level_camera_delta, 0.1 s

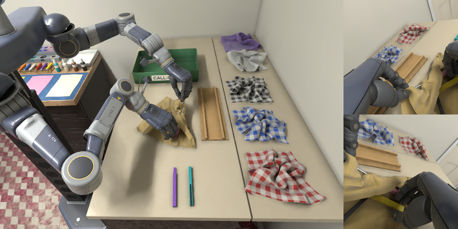R -51 619 556, 23 97 9, 85 -15 -50, 18, tips 15 30 125, 21 63 125, 4 63 125, -12 64 121, -27 66 109. L 5 552 667, 8 96 -25, -85 20 49, 0, tips 17 -40 125, 23 -53 127, 8 -50 126, -12 -47 122, -27 -49 109. Base. Camera 641, -5 70 72, 100 7 0

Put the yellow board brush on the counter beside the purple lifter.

R501501501499498501501t500499500i500500500m500500500r500500500l500500500 L500500500500500500501t504460477i496526487m497511494r500499499l500500500
